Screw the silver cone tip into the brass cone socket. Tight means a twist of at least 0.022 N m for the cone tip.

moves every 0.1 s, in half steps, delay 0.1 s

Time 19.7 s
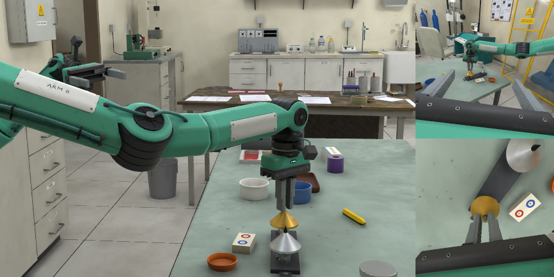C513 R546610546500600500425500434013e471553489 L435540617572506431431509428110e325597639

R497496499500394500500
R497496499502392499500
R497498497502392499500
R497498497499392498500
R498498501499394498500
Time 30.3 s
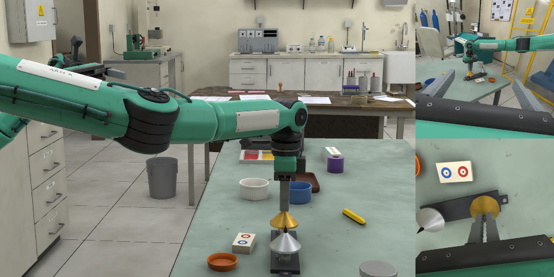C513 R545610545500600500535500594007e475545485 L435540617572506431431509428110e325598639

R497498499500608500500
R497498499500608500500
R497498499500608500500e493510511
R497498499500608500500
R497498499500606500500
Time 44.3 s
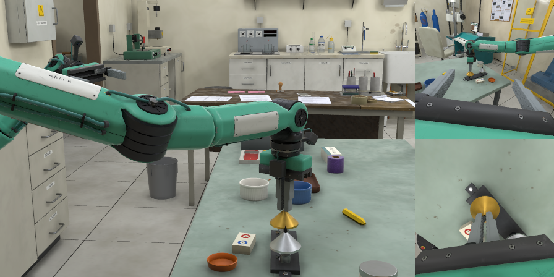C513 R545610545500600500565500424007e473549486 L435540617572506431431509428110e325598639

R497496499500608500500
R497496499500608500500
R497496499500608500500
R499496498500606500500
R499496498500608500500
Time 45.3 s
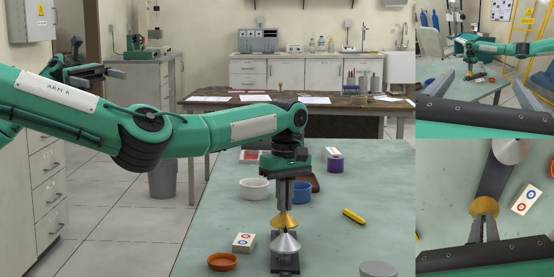C513 R545610545500600500404500470007e471554489 L435540617572506431431509428110e325598639

R499496498500606500500
R499496498500600500506
R499496498500558500500
R497496499499504498500
R497498499499452498500
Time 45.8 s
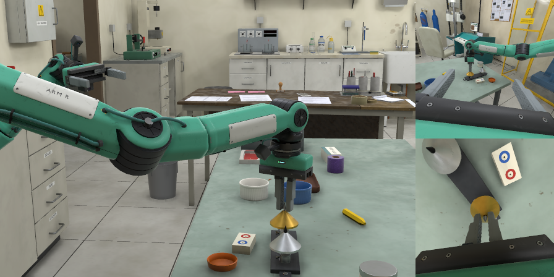C513 R546610545499600500416499554013e470555490 L435540617572506431431509428110e325598639

R497498499500412500500
R497496499500394500500
R497498499500392500500e500492506
R496498499500392500500
R496498499500392500500
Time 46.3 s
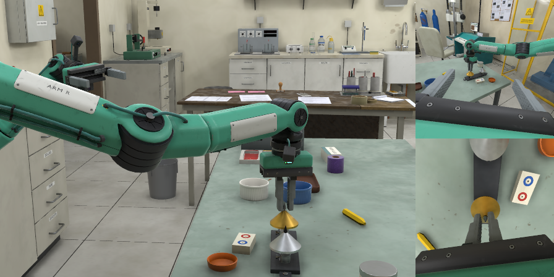C513 R546610545500600500405500469013e471553489 L435540617572506431431509428110e325598639

R497498499502392499500
R497496499502392499500
R497496499499392498500
R497498499499394498500
R497498499500392500500
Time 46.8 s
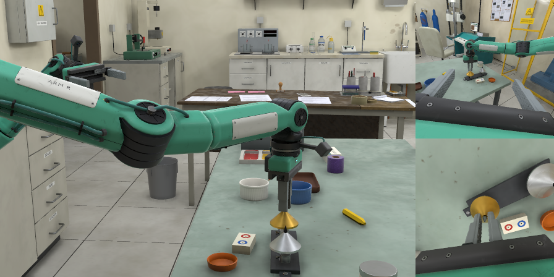C513 R546610545500600499478500402013e473550487 L435540617572506431431509428110e325598639

R497496499500392500500
R497496499502392499500
R497498499502392499500e501498508
R497498499500392500500
R496500499500392500500
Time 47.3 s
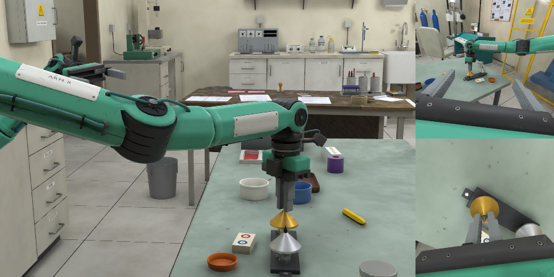C513 R546610545500600500565500424013e473549486 L435540617572506431431509428110e325598639

R497498499500392500500
R497496499499392498500
R497496499502392499500
R497496499500394500500
R497498499500392500500
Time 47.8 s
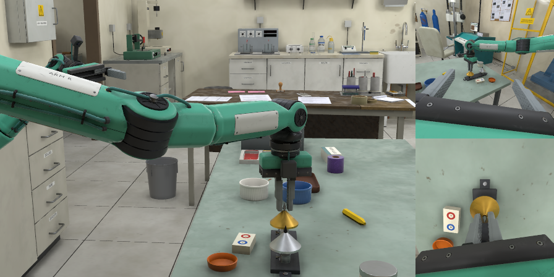C513 R546610545500600500598500517013e474547485 L435540617572506431431509428110e325598639

R496498499500392500500
R497498499500392500500
R498496501500392500500
R498496501502394499500
R497498499502394499500e501500508
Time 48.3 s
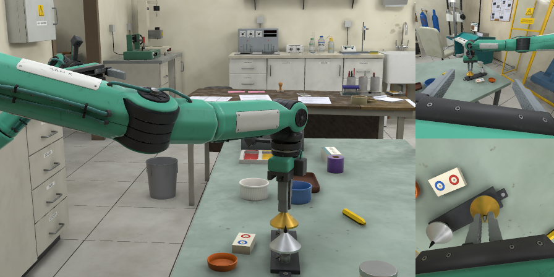C513 R546610546500600500525500597013e475544485 L435540617572506431431509428110e325598639

R497498497500392500500
R496498499500400500500
R497496499499438498500
R497498499499480498500
hold
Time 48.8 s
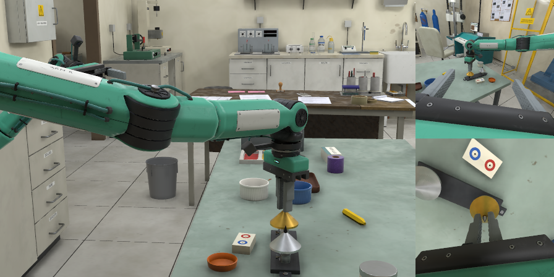C513 R546610545500600500450500587013e475543485 L435540617572506431431509428110e325598639

hold
R497498499500504500495
R497498499500516500500
R497496499500552500497
R497496497500590500500
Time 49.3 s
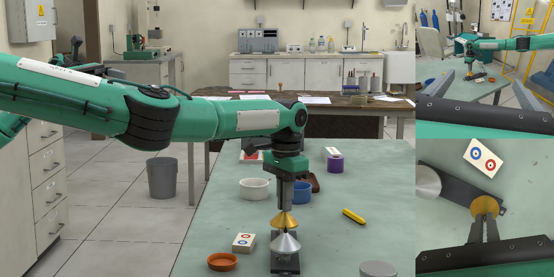C513 R546610546500600500453500588007e475543485 L435540617572506431431509428110e325598639

R497496499500604500497
R497496499500608500500
R497496499500608500500e495512515
R497496499500606500500
R497496499502608499500
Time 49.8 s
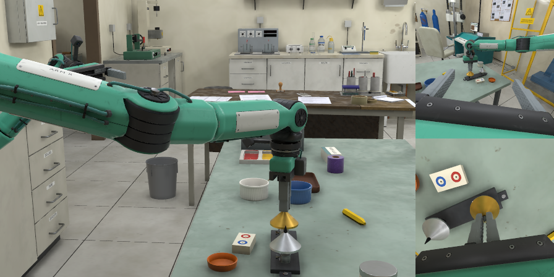C513 R546610545500600500554500584007e474546486 L435540617572506431431509428110e325598639

R497496499502608499500
R497496499500608500500
R497496499500606500500
R497496499500606500500
R497496499500608500500
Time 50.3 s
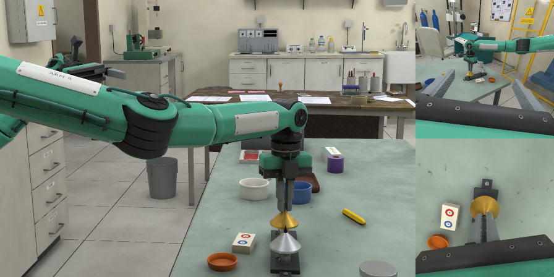C513 R546610545500600500600500507007e474547486 L435540617572506431431509428110e325598639

R497496499500608500500
R497496499500608500500
R497496499500608500500e495512515
R499496498500606500500
R499496498499608498500
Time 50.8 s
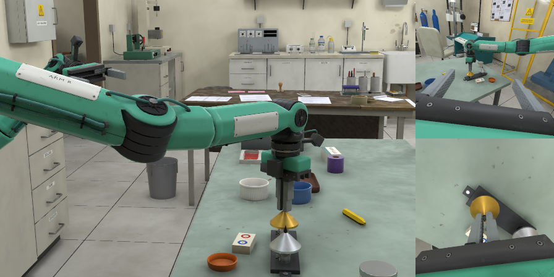C513 R545610545499600500557500418007e473549487 L435540617572506431431509428110e325598639

R499496498499608498500
R499496498500608500500
R499496498500606500500
R499496498499606498500
R499496498499608498500
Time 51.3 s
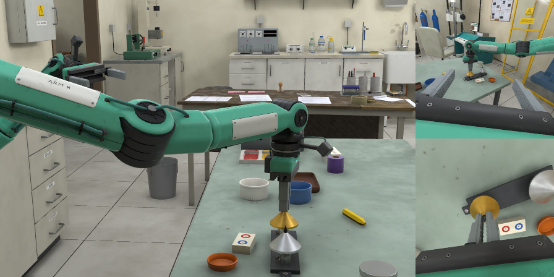C513 R545610545499600500458500409007e472551488 L435540617572506431431509428110e325598639

R499496498500608500500
R499496498500608500500e491510518
R499496498500608500500
R499496498500608500500
R499496498500606500500
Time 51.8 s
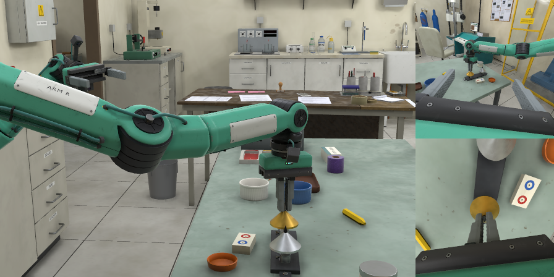C513 R545610546499600500400499500007e470554490 L435540617572506431431509428110e325598639

R499496498499598498506
R499496498499558498500
R497498499500506500500
R496498499500452500500
R496498499500410500500
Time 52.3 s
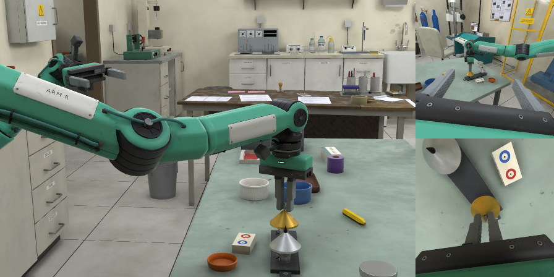C513 R546610545500600500414500551013e470555490 L435540617572506431431509428110e325598639

R497496499500394500500
R497496499500392500500
R497498499500394500500
R497498499502392499500
R497498499502392499500
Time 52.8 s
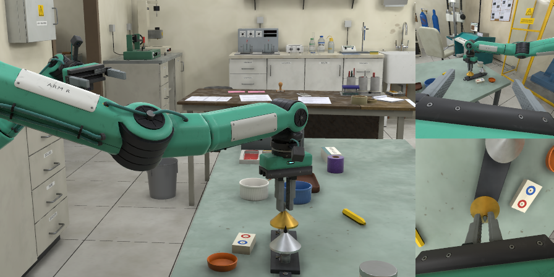C513 R546610545499600500408499460013e472552489 L435540617572506431431509428110e325598639

R497498497499392498500e502496506
R497498497499392498500
R496498499500392500500
R498496501500392500500
R498498501500392500500
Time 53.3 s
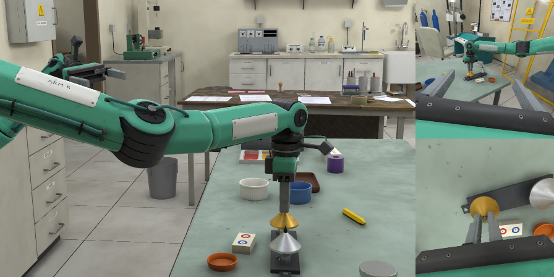C513 R546610545500600500488500401013e472551487 L435540617572506431431509428110e325598639

R497496499502392499500
R497496499502392499500
R497498499500392500500
R497498499500392500500
R497498499500394500500
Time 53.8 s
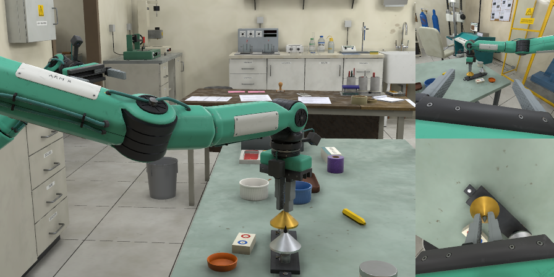C513 R546610545500600500586500448013e474547486 L435540617572506431431509428110e325598639

R497496497501392497500
R497496499502392499500e497500503
R497498499500392500500
R496500501500392500500
R497496499500392500500
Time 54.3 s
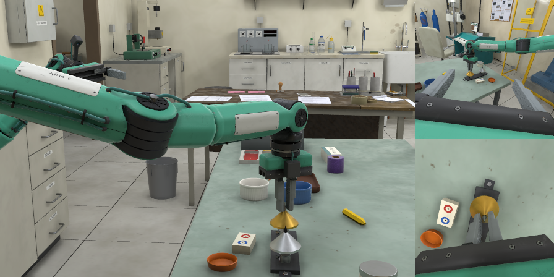C513 R546610545500600500593500538013e474547486 L435540617572506431431509428110e325598639

R496496499500392500500
R497498499500394500500
R497498499500392500500
R497496499499394498500
R497496499502394499500
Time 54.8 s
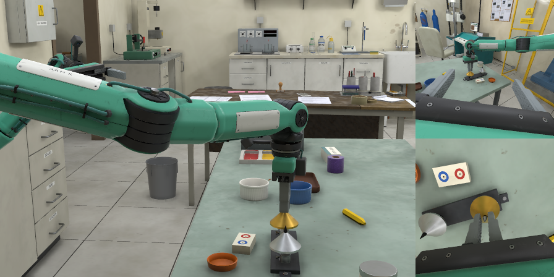C513 R546610545500600500515500599013e475544485 L435540617572506431431509428110e325598639

R496498499500400500500
R497498499500438500500
R497498499500480500500
hold
R497498499500500500500
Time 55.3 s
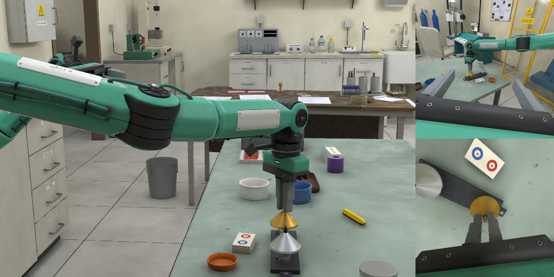C513 R546610545500600500449500586013e475543485 L435540617572506431431509428110e325598639

hold
hold
R497496499500504500495
R497496499500516500500
R497496499500552500496
R497496499500588500500
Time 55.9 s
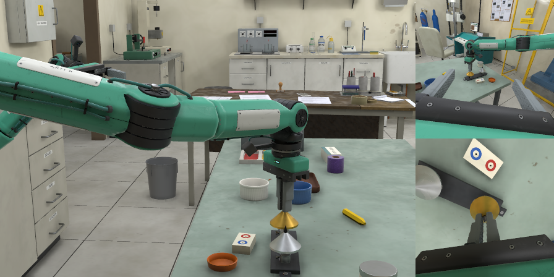C513 R546610545499600500458500591007e475543485 L435540617572506431431509428110e325598639

R497496499500606500500e495512510
R497496499500608500497
R497496499500608500500
R497496499500608500500
R497496499500608500500
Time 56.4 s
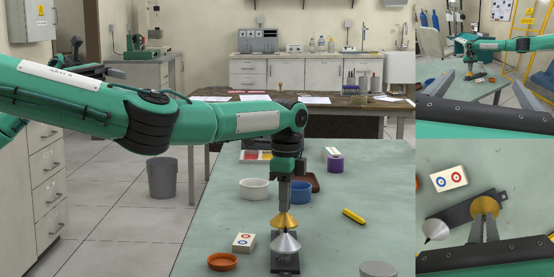C513 R546610545500600500554500584007e474545485 L435540617572506431431509428110e325598639

R497496499500608500500
R497496499500606500500
R497496499500606500500
R497496499500608500500
R497496499500608500500e497510516
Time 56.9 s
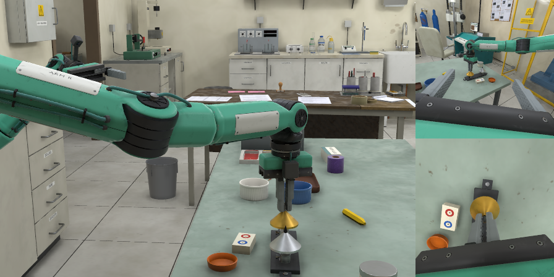C513 R546610545500600500600500497007e474547485 L435540617572506431431509428110e325598639

R497496499500608500500
R497496499500608500500
R497496499500606500500
R497496499500608500500
R499496498500608500500
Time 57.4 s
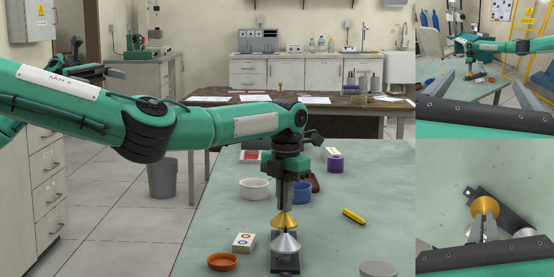C513 R545610545500600500557500418007e473549486 L435540617572506431431509428110e325598639

R499496498500606500500
R499496498500606500500e495510517
R499496498500608500500
R499496498500608500500
R499496498500606500500
